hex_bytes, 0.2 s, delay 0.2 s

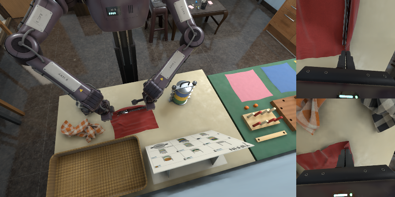R -225 796 356, 5 97 23, -23 -22 95, 1. L 5 802 425, -5 98 22, -23 -22 95, 2. Base. Camera 844, 1 86 51, 100 -1 0

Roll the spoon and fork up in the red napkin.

7FC79D83B7027ED813E3E80B7A281070080A805D85800800800
